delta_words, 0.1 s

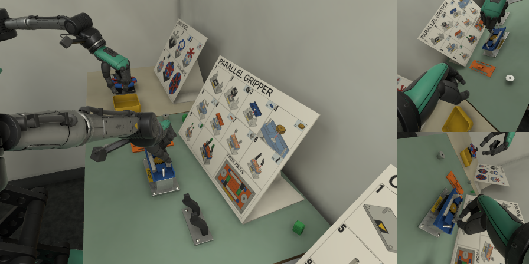R -76 437 549, 41 90 18, -31 -5 95, 0, tips 15 37 124, 16 57 125, 6 45 63, -10 43 56, -22 42 51. L -253 362 798, 0 100 0, -98 0 20, 9, tips 14 -30 124, 15 -63 126, 6 -44 74, -10 -40 66, -22 -40 59. Base. Camera 1342, 1 55 84, 100 -2 0

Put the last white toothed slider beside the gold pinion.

R right 1 near 1 open 1t501513496i502488495m500500500r500500500l500500500 L right 0 close 1t500500500i500500500m500501499r500500500l500500499 B500500500
